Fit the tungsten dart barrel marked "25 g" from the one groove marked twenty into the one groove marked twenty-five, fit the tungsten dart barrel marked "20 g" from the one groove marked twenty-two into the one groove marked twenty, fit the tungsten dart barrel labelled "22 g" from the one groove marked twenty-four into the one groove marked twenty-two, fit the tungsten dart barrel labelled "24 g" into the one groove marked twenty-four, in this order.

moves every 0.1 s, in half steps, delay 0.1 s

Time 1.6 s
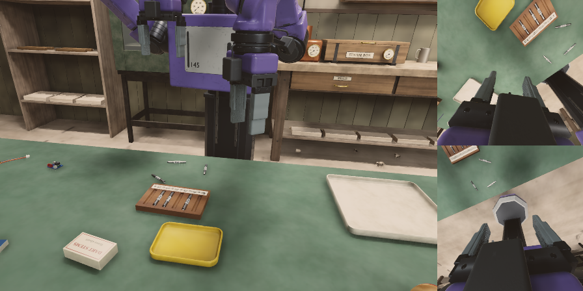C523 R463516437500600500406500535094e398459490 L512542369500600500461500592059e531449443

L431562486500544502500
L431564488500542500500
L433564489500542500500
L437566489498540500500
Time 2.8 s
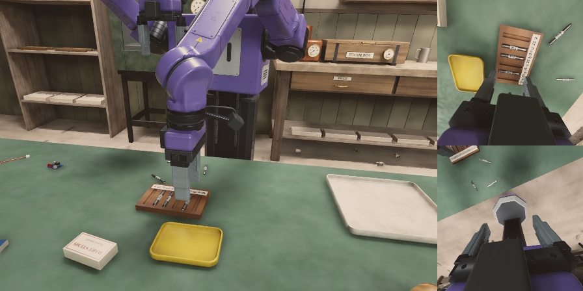C523 R463516437500600500406500535094e398459490 L486573364500600500520500598059e520473426

hold
hold
hold
hold
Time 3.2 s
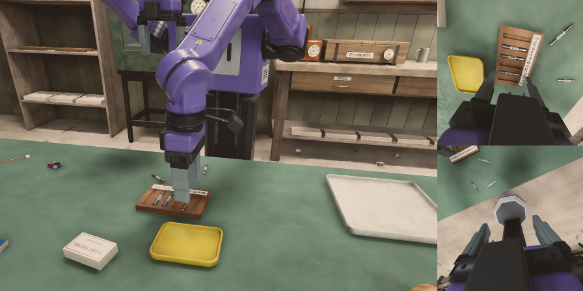C523 R463516437500600500406500535094e398459490 L486573364500600500520500598059e521472425

L500506500
L500514500
L500520500
L500520500
L500518500
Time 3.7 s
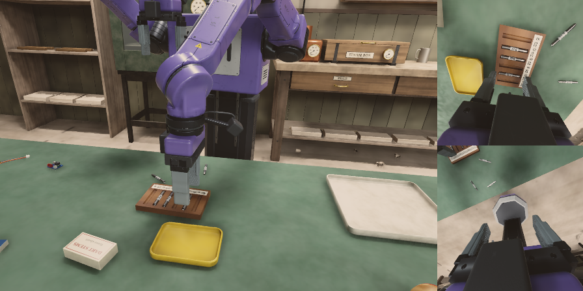C523 R463516437500600500406500535094e398459490 L486575364500600500520500598059e521474425

L500516498
L500512500
L502510500
hold
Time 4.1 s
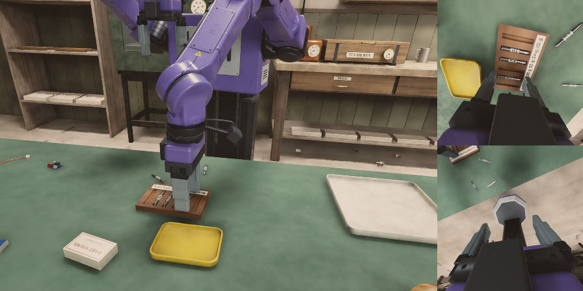C523 R463516437500600500406500535094e398459490 L486578364500600500520500598059e521476424

L500502500500500502487
L500500500
L500502500
hold
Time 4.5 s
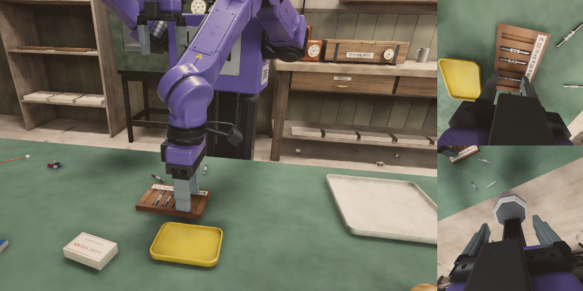C523 R463516437500600500406500535094e398459490 L486579364499600500520500598049e521476424

L500502500500500500496
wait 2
L500492500
L498482500
L494466501
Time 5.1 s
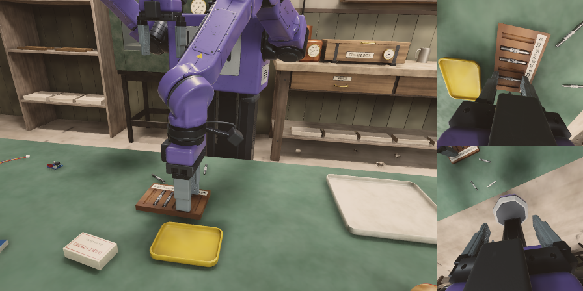C523 R463516437500600500406500535094e398459490 L486578364499600500520500598049e521475424

L487462504
L478476506
L472498507
L479516504
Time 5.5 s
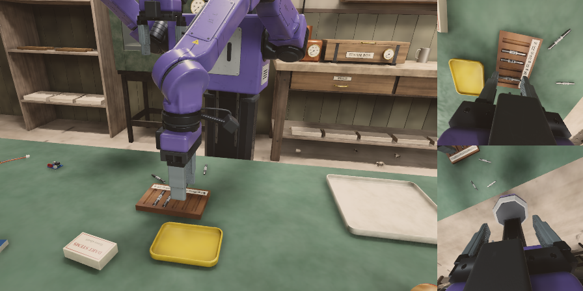C523 R463516437500600500406500535094e398459490 L483573365499600500520500598049e521473425

L489520502
L498514500
hold
L500502500
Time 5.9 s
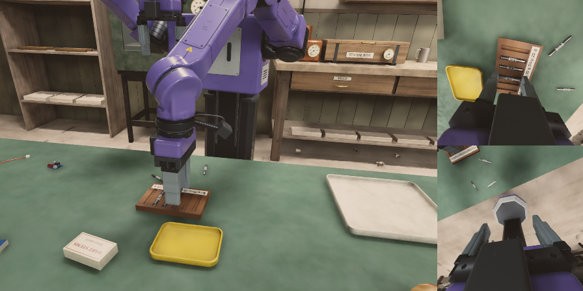C523 R463516437500600500406500535094e398459490 L481576365499600500520500598049e519476425

hold
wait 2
L502504500
L500510502
L500514500500500498500
